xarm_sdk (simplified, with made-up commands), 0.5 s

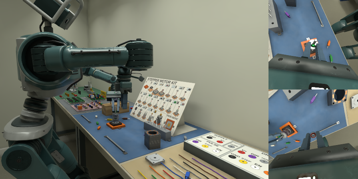R 354 -72 164, 0 -1 -100, 0 -100 1, 21. L 349 107 94, -15 -67 -73, -97 24 -1, 17. Base. Camera 144 -908 386, 30 94 -16, 95 -30 1
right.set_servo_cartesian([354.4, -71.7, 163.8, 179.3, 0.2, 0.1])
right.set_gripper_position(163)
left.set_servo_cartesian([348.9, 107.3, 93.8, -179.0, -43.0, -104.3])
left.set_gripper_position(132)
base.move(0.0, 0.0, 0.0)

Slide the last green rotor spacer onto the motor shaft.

right.set_gripper_position(123)
left.set_servo_cartesian([349.3, 109.4, 141.7, -179.4, -41.4, -99.7])
left.set_gripper_position(101)
base.move(0.0, -0.2, 0.0)
